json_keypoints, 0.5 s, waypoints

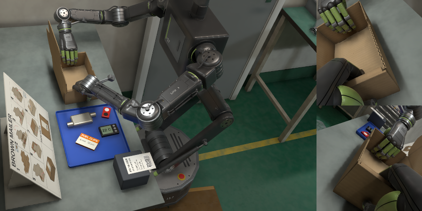R 473 -272 832, -1 24 -97, -6 97 24, 4, tips 14 44 121, 21 62 125, 4 63 125, -12 64 121, -27 67 109. L 453 -34 820, -14 1 -99, -17 98 4, 4, tips 14 -39 123, 20 -57 124, 5 -59 124, -12 -62 121, -28 -63 109. Base. Camera 776 1087 2112, -36 -58 -73, -92 34 19
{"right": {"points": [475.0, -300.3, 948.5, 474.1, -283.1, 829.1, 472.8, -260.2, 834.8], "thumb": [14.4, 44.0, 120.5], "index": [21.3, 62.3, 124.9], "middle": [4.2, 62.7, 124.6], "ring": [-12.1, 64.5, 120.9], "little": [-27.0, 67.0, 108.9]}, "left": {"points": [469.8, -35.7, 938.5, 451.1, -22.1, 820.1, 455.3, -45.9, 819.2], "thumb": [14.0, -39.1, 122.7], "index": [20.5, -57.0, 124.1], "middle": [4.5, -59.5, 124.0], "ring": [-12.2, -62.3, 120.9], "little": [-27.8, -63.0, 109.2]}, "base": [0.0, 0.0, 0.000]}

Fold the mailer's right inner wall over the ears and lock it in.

{"right": {"points": [489.9, -300.0, 922.5, 468.4, -284.8, 805.0, 467.6, -265.1, 809.4], "thumb": [16.4, 49.4, 118.7], "index": [20.5, 53.5, 122.6], "middle": [4.3, 57.9, 123.7], "ring": [-12.0, 63.1, 120.0], "little": [-27.5, 67.6, 108.9]}, "left": {"points": [469.4, -33.6, 929.1, 449.6, -21.5, 811.0, 453.3, -41.1, 810.0], "thumb": [17.7, -61.5, 112.6], "index": [20.0, -47.3, 120.5], "middle": [4.6, -53.8, 122.0], "ring": [-12.1, -60.8, 120.5], "little": [-27.5, -60.2, 108.7]}, "base": [0.0, 0.1, 0.000]}
